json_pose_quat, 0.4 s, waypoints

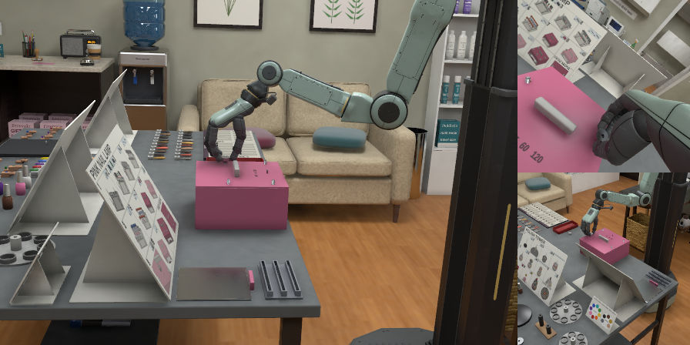R 623 -93 142, 0 1 -100, 100 7 0, 22, tips 20 35 149, 27 76 150, 5 75 150, -16 71 145. Base. Camera 698 1607 577, -10 -96 -27, -100 9 4
{"arm": {"position": [0.623, -0.093, 0.142], "rotation": [0.003, -0.682, -0.731, -0.001], "gripper": 0.022, "thumb": [0.020, 0.035, 0.149], "index": [0.027, 0.076, 0.150], "middle": [0.005, 0.075, 0.150], "ring": [-0.016, 0.071, 0.145]}, "base": [0.000, 0.000, 0.000]}

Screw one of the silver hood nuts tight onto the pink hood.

{"arm": {"position": [0.624, -0.093, 0.142], "rotation": [0.001, -0.789, -0.614, 0.001], "gripper": 0.021, "thumb": [0.020, 0.036, 0.149], "index": [0.027, 0.077, 0.149]}}
